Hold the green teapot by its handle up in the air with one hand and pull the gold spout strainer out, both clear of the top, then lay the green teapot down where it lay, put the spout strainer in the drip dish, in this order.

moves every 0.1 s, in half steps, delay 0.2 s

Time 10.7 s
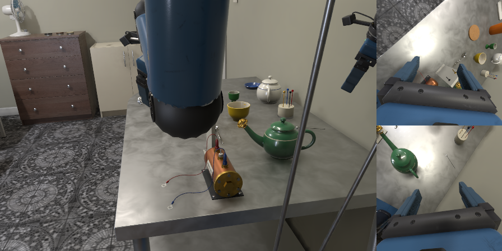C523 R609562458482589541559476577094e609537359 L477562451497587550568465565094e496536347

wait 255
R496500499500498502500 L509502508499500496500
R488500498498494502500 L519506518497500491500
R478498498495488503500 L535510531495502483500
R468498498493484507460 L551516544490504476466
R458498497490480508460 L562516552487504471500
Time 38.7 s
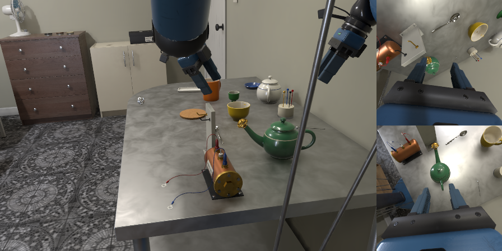C523 R585559453453588508518500598048e609534373 L514566475548586515545461581060e494517387

R500526500e500528500 Le500526502
R500530500e500532500 Le500530502
R500534500e500534500 Le499532504
R500536500e500538500 Le499534504
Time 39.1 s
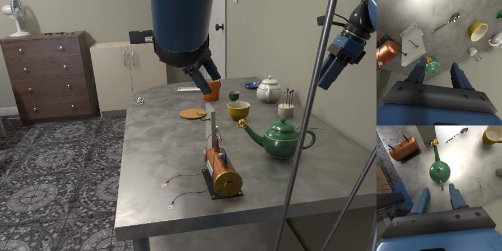C523 R585563453453588509518500598048e609538373 L514565475548586515545461581060e494520387

R500538498e500540500 Le499536506
R500540498e500542500 Le499534506
R500540500e500540500 Le499534508
R500540500e500540500 Le499532508
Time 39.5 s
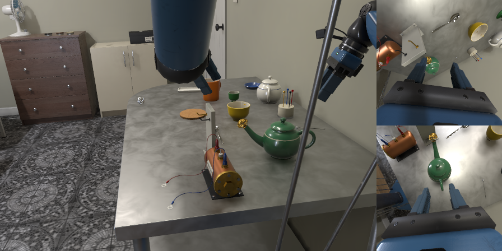C523 R585572453453588508518500598048e609549373 L514565475548586515545461581060e494530388

R500540500e500540500 Le499532508
R500540500e500540500 Le499532508
R500538500e500540500 Le498530510
R500534500e500538500 L500500500e498528510
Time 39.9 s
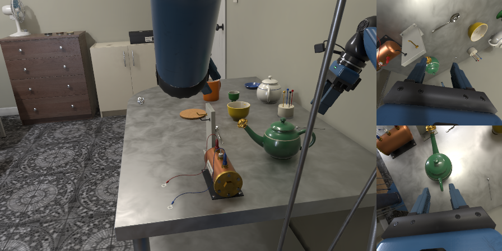C523 R585582454453588508518500598048e609558373 L514565475548586515545461581060e494537390

R500530500e500532500 Le499524508
R500526498e500528500 Le499520508
R500522498e500522500 Le499516506
R500516500e500518500 Le499512504
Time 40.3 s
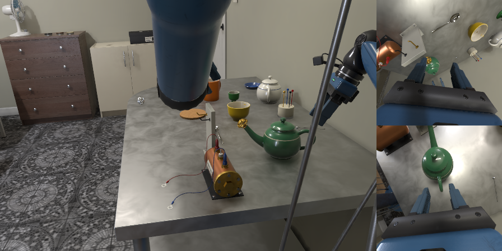C523 R585589454453588508518500598048e609565373 L514565475548586515545461581060e493543392

R500510500e500512500 L500500500
R500506500
hold
hold
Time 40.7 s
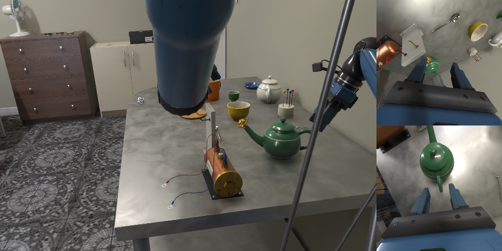C523 R585593454453588508518500598048e609568373 L514565475548586515545461581060e493545393

hold
hold
hold
hold
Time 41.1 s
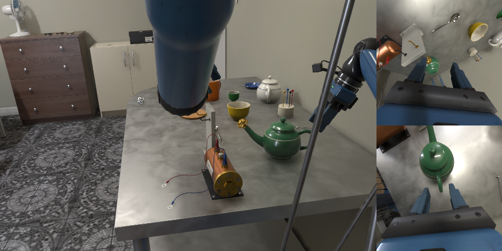C523 R585593454453588509518500598048e609568373 L514565475548586515545461581060e493545393

hold
hold
hold
hold
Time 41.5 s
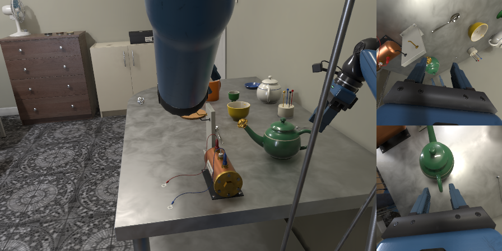C523 R585593454453588508518500598048e609568373 L514566475548586515545461581060e493545393

hold
hold
hold
hold
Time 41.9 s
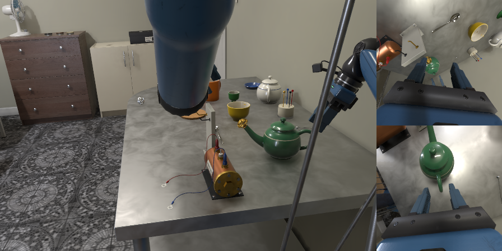C523 R585593454453588508518500598048e609568373 L514566475548586515545461581060e493545393

hold
hold
hold
hold
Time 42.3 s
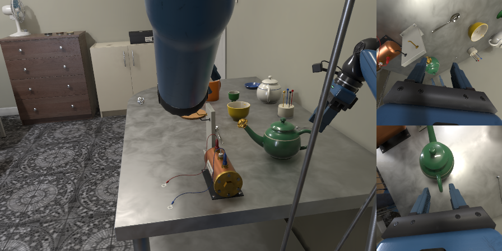C523 R585593454453588508518500598048e609568373 L514566475548586515545461581060e493545393

hold
hold
hold
hold
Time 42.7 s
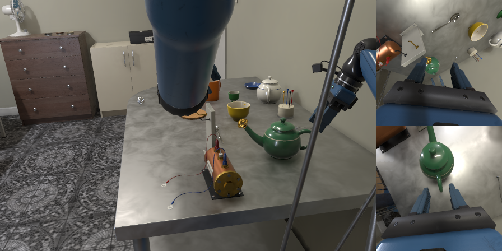C523 R585593454453588508518500598048e609568373 L514566475548586515545461581060e493545393

hold
hold
hold
hold
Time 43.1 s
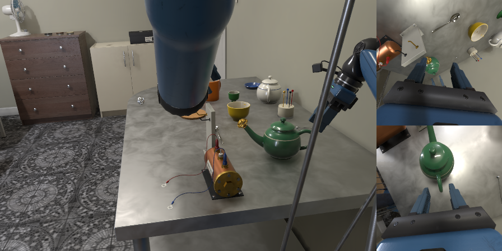C523 R585593454453588508518500598048e609568373 L514566475548586515545461581060e493545393

hold
hold
hold
hold
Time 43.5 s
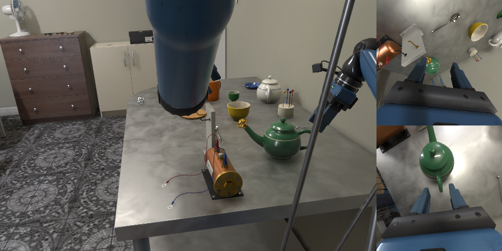C523 R585593454453588508518500598048e609568373 L514566475548586515545461581060e493545393

hold
hold
hold
hold
